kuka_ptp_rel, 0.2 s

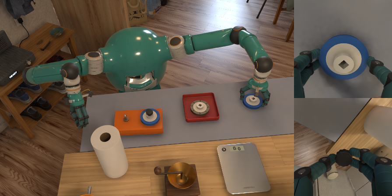R joints 131 96 -61 115 -85 99 -164, 508 -319 1043, 46 -9 -89, 76 56 33, 22, tips 0 -20 145, 12 19 146, -12 19 146. L joints 114 103 -72 85 -77 100 -115, 492 510 919, 0 1 -100, -57 -82 -1, 84, tips 0 53 146, 12 -48 147, -12 -48 147. Torso joints 317. Base. Camera 1276 -93 1980, -66 7 -75, 20 98 -9

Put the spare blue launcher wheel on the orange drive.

R: GRIP(6.8)
L: PTP_REL {A1 2.15, A2 -0.92, A3 2.02, A4 -1.89, A5 -0.62, A6 4.23, A7 -0.04}
L: GRIP(68.8)
